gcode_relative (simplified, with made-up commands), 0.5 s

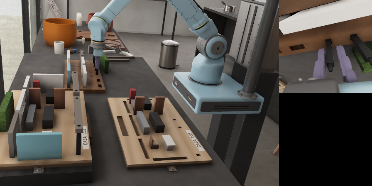R 576 -80 63, 0 0 -100, 0 -100 0, 21. Base. Camera 719 1223 508, -24 -89 -40, -97 22 11

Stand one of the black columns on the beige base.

G91 G1 X-1.0 Y0.3 Z14.5 A0.0 B0.0 C0.0 S7.6
